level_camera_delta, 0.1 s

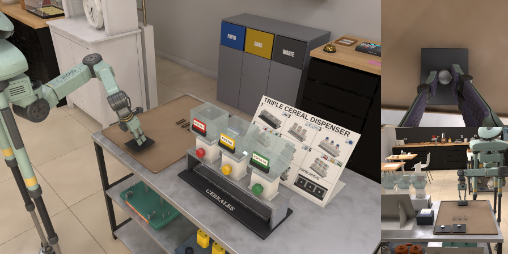R -240 843 1209, 23 94 25, 74 -1 -67, 24. Base. Camera 892, 0 54 84, 100 0 0

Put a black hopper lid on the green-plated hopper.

R504466485500511496491
